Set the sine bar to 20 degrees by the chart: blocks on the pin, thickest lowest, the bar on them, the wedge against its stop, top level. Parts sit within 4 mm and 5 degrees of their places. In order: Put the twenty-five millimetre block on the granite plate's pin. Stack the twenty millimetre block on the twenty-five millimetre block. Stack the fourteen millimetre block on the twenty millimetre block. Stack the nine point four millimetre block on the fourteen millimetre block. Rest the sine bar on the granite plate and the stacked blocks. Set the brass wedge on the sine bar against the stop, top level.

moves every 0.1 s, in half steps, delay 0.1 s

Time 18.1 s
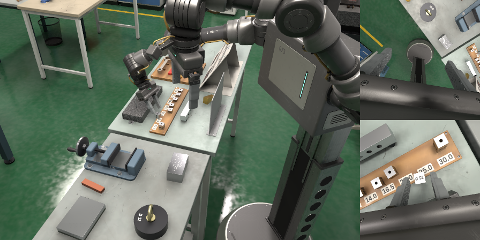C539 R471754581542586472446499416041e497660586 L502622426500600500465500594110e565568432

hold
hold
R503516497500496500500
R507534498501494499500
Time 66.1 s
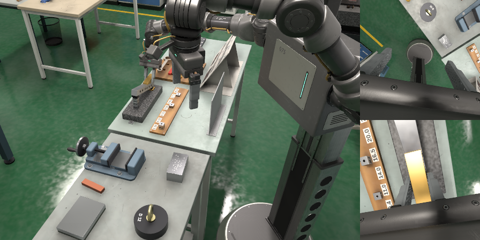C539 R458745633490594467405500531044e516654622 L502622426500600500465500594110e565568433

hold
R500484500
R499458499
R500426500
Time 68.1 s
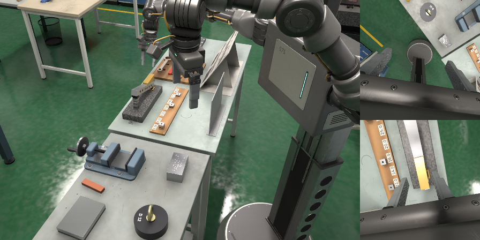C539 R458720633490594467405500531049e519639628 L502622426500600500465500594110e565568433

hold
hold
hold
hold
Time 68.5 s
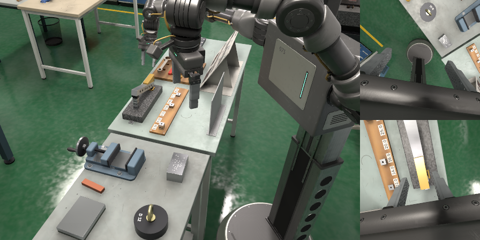C539 R458720633490594467405500531049e519639628 L502622426500600500465500594110e565568433

done
